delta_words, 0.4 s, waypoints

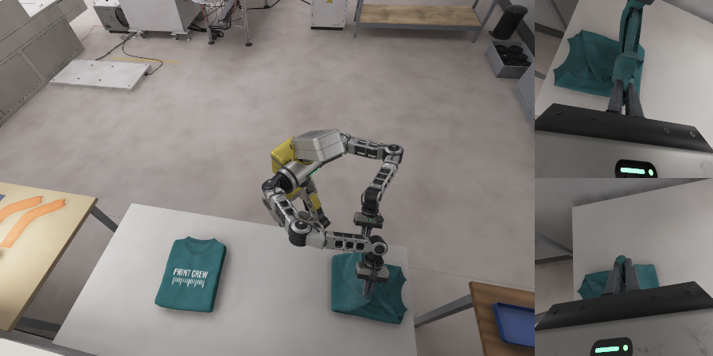R 321 1146 257, -14 75 -65, -99 -5 16, 7. L 355 1147 477, -14 74 -65, -99 -5 15, 7. Base. Camera 1391, -5 81 59, 100 6 0

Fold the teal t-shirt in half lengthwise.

R left 51 down 1 near 17 cw 4 open 1 L left 32 down 1 near 18 tipaway 0 B500500538
